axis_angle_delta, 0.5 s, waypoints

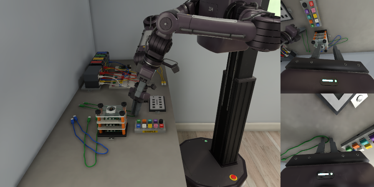R 543 93 19, 30 17 -94, -50 87 0, 17. L 555 295 248, 34 -17 -93, 47 88 1, 40. Base. Camera 712 1038 640, -18 -86 -47, -97 22 -3

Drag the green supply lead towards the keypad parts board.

right position: 0.0 0.0 -0.6; rotation: 0.77 0.31 0.56 0.3; gripper: 0.0
left position: 0.0 0.0 0.0; rotation: 0.97 0.25 -0.02 0.1
base: 0.0 0.0 0.0
